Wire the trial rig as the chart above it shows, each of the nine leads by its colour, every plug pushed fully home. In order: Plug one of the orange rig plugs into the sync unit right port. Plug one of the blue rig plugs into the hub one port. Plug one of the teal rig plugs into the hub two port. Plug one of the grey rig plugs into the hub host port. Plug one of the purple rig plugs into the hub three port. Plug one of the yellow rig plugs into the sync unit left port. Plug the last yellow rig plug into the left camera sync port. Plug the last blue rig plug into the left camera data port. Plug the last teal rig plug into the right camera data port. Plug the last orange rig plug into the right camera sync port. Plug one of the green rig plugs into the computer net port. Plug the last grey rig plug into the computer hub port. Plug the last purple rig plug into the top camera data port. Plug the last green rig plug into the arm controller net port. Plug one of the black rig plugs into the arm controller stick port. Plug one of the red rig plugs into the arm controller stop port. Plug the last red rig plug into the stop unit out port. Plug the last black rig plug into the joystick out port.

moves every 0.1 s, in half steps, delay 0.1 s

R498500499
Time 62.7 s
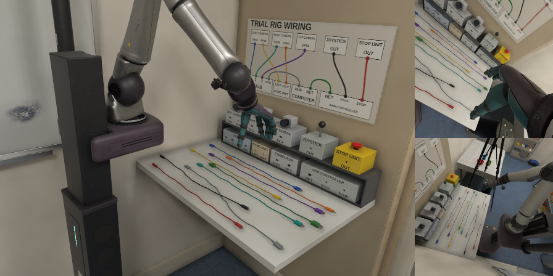C522 R537594486500600500572500569096t515488623i521606624m504606625r487607622l472604602e464480491

Rm500498500
Ri498500500m500481499r500489501l500498501
Ri496500500m500456485r500458494l502476507
Ri495500500m502444462r502436467l506446496
Rm502458456r503448447l507438468
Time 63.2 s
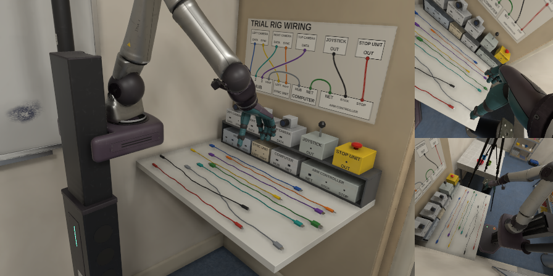C522 R537595486500600500572500569087t515488623i518605624m504574618r487579621l473590608e464481491

Ri498500500m502481468r502475456l504461454
Rl502488462
Rm500498493
Rm500500495r500501495l501500494
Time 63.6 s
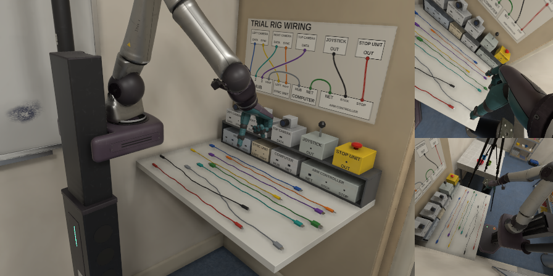C522 R537595486500600500572500569072t515488623i516605624m506544579r490539571l478539563e464481491

R499502502r500500498l500500498
R499514502r500500498l500500499e500516500
R498532501r500500498e500534500
R498550499r500500498e502550499
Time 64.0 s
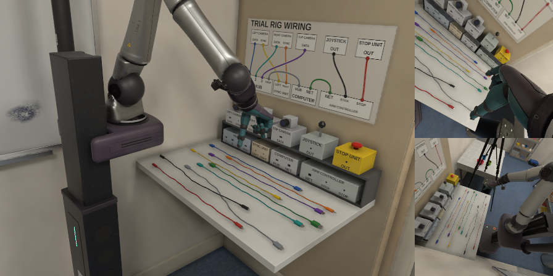C522 R537596486500600500572500569072t515488623i516605624m506544574r490539568l479539560e464481491

R498566499e507558496
R498564499r500501499e505558495
R498560499e503558497
R498556499e500556500
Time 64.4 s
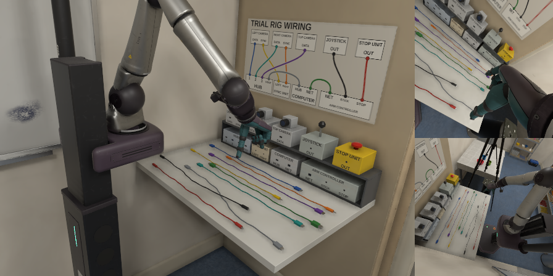C522 R537605486500600500572500569072t515488623i516605624m506544574r490540566l479539560e465489491

R498554499e499556502
R498554499e499556502
R500556500e500556500
R500554500e498556499
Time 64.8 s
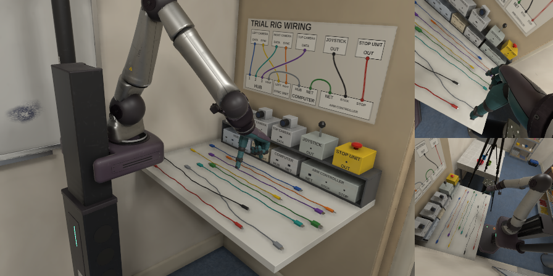C522 R537614486500600500572500569072t515488623i516605624m506544574r490540566l479539560e465498491

R500546500e493554504
R498530499e490540506
hold
hold
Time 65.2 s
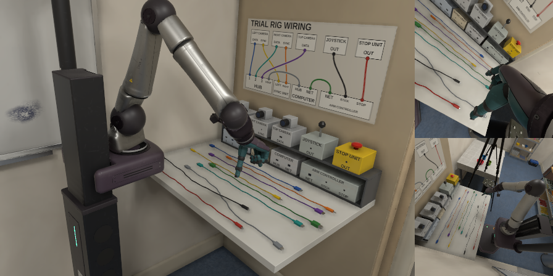C522 R537621486500600500572500569072t515488623i516605624m506544574r490540566l479539560e464507491

hold
hold
B501498500
B503489497
R500500500 B507475493
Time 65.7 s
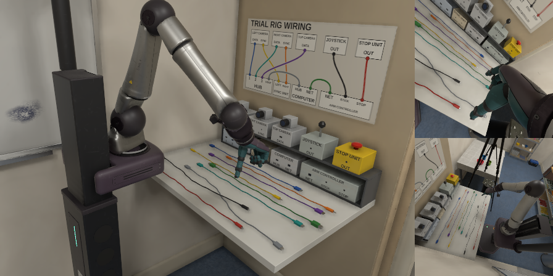C522 R537621486500600500572500569072t515488623i516605624m506544574r490540566l479539560e464508491

B510460490
B513449488
B515444486
B515445486
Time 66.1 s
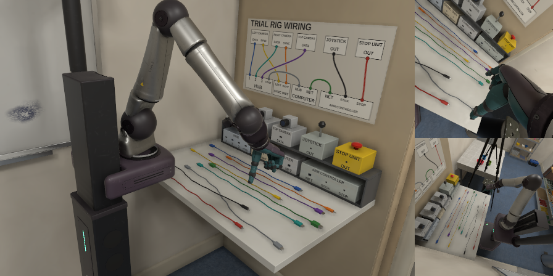C522 R549621475500600500574500567072t515488623i516605624m506544574r490540566l479539560e477508482

B512452487
B509463490
B506478494
hold
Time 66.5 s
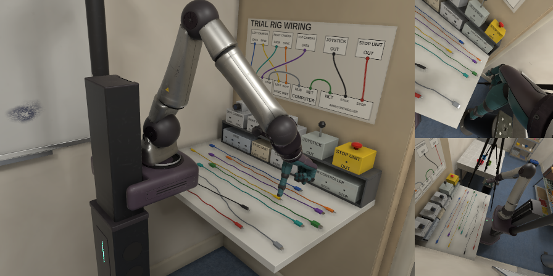C522 R567622459500600500577500564072t515488623i516605624m506544574r490540566l479539560e494508469

hold
hold
hold
hold
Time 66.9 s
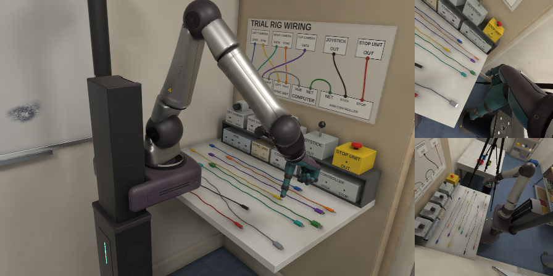C522 R568621458500600500577500564072t515488623i516605624m506544574r490540566l479539560e495508468

hold
hold
hold
R494502521502500500500t500509501i499491501
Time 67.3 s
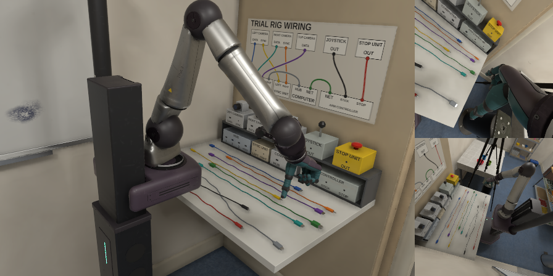C522 R568622458500600500577500564072t515488623i516605624m506544574r490540566l479539560e496508468

R489508545504500503500t500512501i499489501
R483512576505500505500t500513501i500487501
R478516600507500507500t500510497i500487491
R473520617509500508500t500511491i500487486
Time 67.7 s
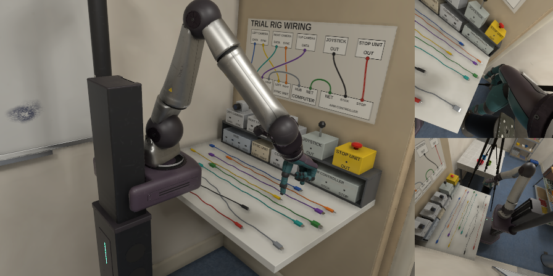C522 R567623465498600502577500564053t515500624i515592625m506544574r490540566l479539560e495507469

R469522626511500508500t501513483i501488483
R468522630511500508500t501510485i502490490
R468522632511500508500t501511490i502490496
R469524635511500508500t500511496i501490499
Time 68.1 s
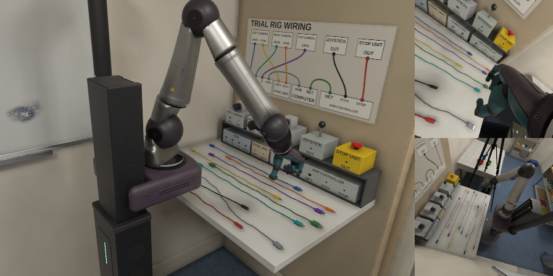C522 R563626485494600507577500564029t517515608i516575608m506544574r490540566l479539560e494506473

R469524635513500509500t501511499i500495500
R468524634513500509500t500506500i500498500
R468524634513500509500t500501499i501495498m500500499r500500499l500500499
R468522634511500508500t500497500i501497500m501500500r500500501l501500500
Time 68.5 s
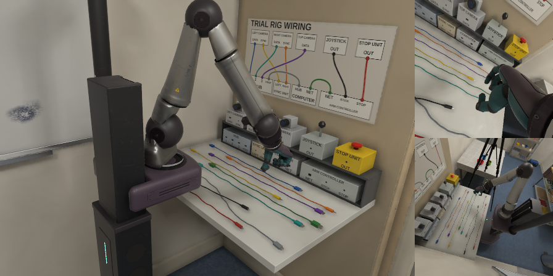C522 R558630507489598513577500564015t517526607i517569608m506544574r490540566l479539560e496507476

R468522634510500510500t500501500i500498500r500500501
R468524632510500510500t500501500i500499500m500500501r500500501
R470524633511500508500t501510497i502490496m500500498r500500498l500500498
R470524633513500509500t501502500i500501500m499500500r500500499l499500500
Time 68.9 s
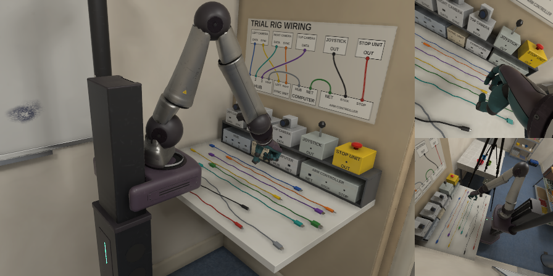C522 R553634529484597519577501564013t517526606i518565607m507544574r490540566l479539560e502508478

R468522634513500509500i499503501
R468522634513500509500t500497502r500500501l500500501
R468522632511500508500
R470522633511502508500
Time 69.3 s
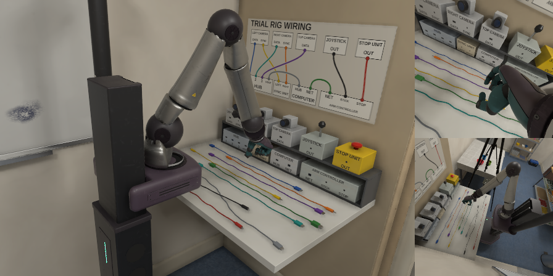C522 R548638550479595525576500564012t518528606i517566607m506544574r490540566l478539560e511513484

R468522632511502508500
R468522632511502508500e521532600
R468522632511500508500
R470524633511500508500
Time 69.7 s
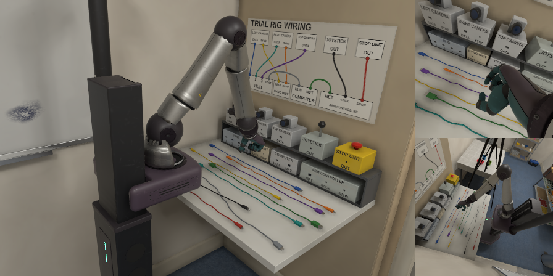C522 R544642572474592530577500564012t518528607i517566607m506544574r490540566l478539560e515517499

R470524633511500508500
R470526633513500509500e506546595
R469530628513500509500
R471550615511500506500
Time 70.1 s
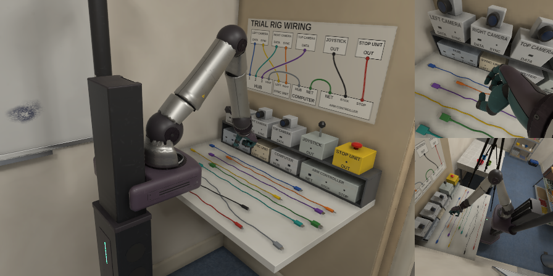C522 R539646594470589535577501564012t518528607i517566607m506544574r490540566l478539560e518523514

R477572595509500506500
R485582564
R491580537
R495568515
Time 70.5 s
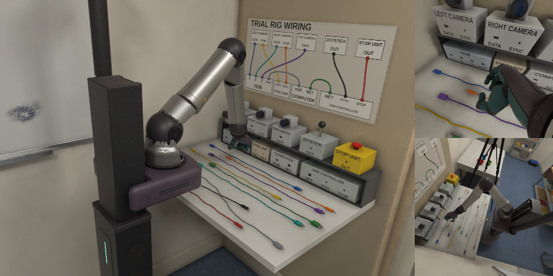C522 R536656609467586539576500564012t518528607i517566607m506544574r490540566l478539560e519534529

R497554504
hold
R501516496
hold
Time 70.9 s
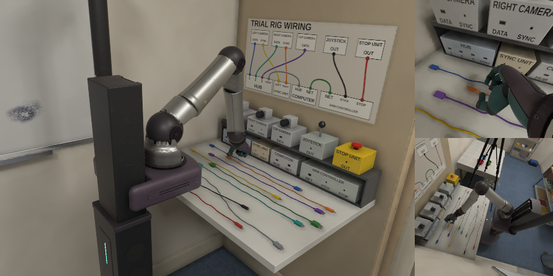C522 R535665610467586539577500564012t518528607i517566607m506544574r490540566l478539560e520541536

hold
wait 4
R499496496
hold
hold
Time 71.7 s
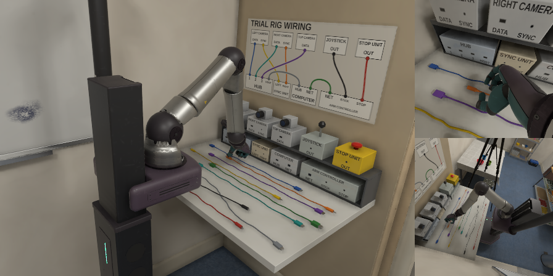C522 R535665610467586539577500564012t518528607i517566607m506544574r490540566l478539560e520542537

hold
R500498498
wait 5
R492508509
R486516522
R480526531500502500500
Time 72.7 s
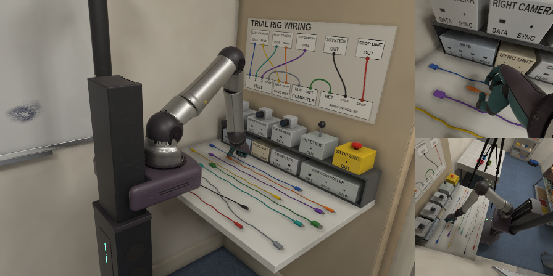C522 R535665610467586539577500564012t518528607i517566607m506544574r490540566l478539560e520542537

R481532535e468530551
R484534528e470532547
R488532518
R494526509
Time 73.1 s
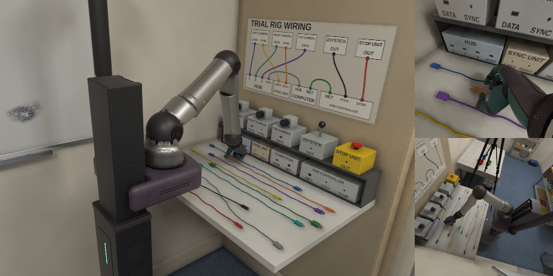C522 R532670615467586539577500564012t518528607i517566607m506544574r490540566l478539560e516546544

R498520502
R498516500
R498512498
hold
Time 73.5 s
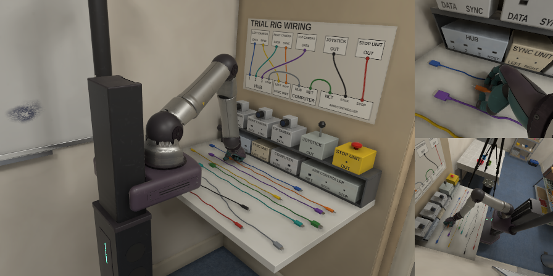C522 R532674617467586540577500564012t518528607i517566607m506544574r490540566l478539560e515550547

R498506498
hold
hold
R498504498t499505500i500495501
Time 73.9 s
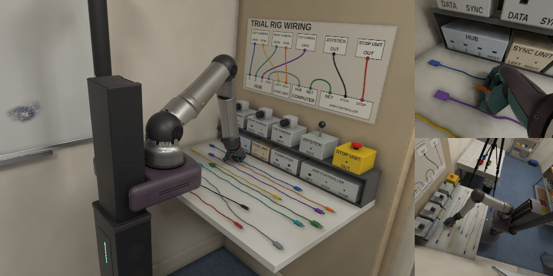C522 R532674617468586540577500564012t518528606i517566607m506544574r490540566l478539560e514550547

R498502498
Ri501495500
Rt500502500i501494500
hold
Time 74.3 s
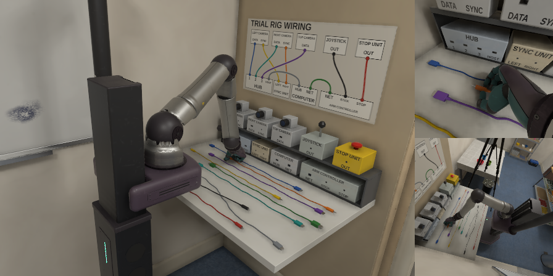C522 R532674617468586540577499563006t517532606i518563608m506543574r490540566l478539560e514550547

Rt500501500i500495500
Rt500502500i501494499
Rt500503500
Rt500499500i500499499
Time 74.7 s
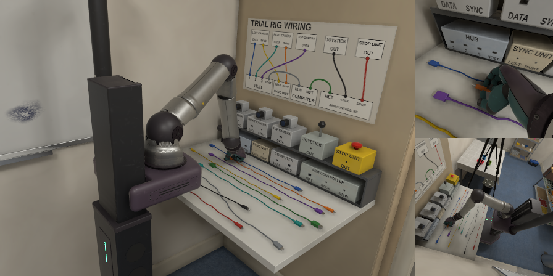C522 R532674617468586540577499563002t517534606i518559608m506543574r490540566l478539560e514550547

Rt500502499i500497498r500500499
Rt501504498i501494497m500500497r500500497l501500498
Rt501506497i501493497
Rm500500497r500500497l501501497
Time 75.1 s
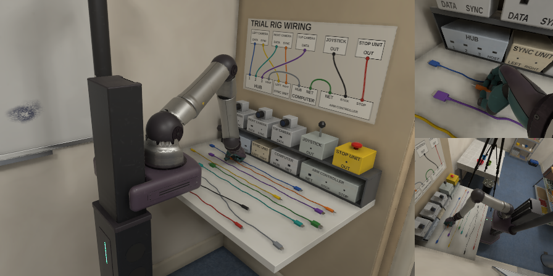C522 R532674617468586540577500564001t518534606i519557608m506543573r490540565l479539559e514550547

Rt500506497i501494497m500500497r500500497l501500497
Rm500500497r500500497
Rm500500497r500500497l500500498
Rm500500497r500500497l500500498
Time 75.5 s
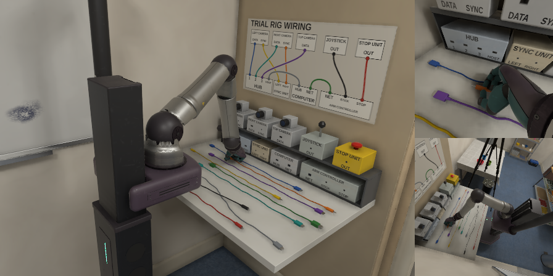C522 R532674617468586540577500564000t518535606i519556608m506544569r490540561l479539556e514550547

Ri501493497m500500497l500500498
R497494495t502513493i503487492r500501498l500501498
R497484495t503521487i504480486m500501498
R499468496500502500500t503523485i505478484l500501499
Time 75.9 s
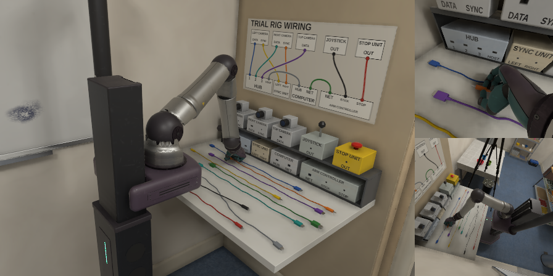C522 R532674617468586540577500564000t517535606i519556608m506544566r490540559l479540553e514550547

R501450496500504500500t503521487i505480486m500501498r500501499l500501499e475460491
R504436491500512500500t502517490i503484489m500501497r500501498l500501498e449448498
R507428485500522500500t502512493i503488492e421440507
R512436480500532500500t501511494i502489493r500501498e398448519
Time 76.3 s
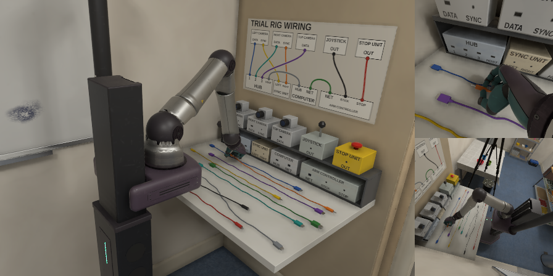C522 R532668616468586540579500562000t518535606i519556608m506545563r490541557l478541552e511545546

R515452474500540500500e368468539
R518470471500546500500t502514492i503486491m500500501r499502499e335500559
R520480471500550500500t502517490i499484489r499501500e311528571
R520482473502550498500t504519488i500482487e306550566
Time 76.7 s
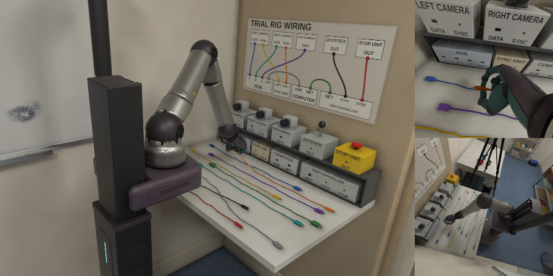C522 R534660613476586545589501546001t517535607i523556608m506545562r490542555l478542551e492538551

R521482476502550498500t504521486i504480485e321562552
R521484476502550498500t504523484i504479483e346564535
R521486476500552498500e373558522
R519488475500552498500i505478483e400546511
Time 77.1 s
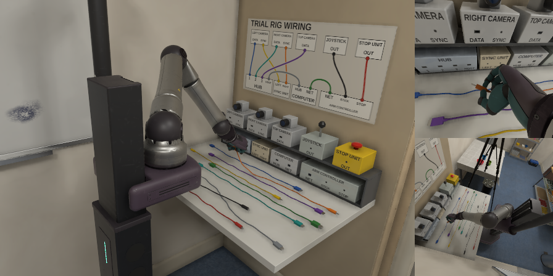C522 R538658609489586550598501520000t517536606i519556608m506545563r490543556l478542551e465546560

R520488473500552498500e422538505
R520490473500550498500t504522485
R520490473500550498500t503520487i504480485
R520490473500550498500t503518489i504482487
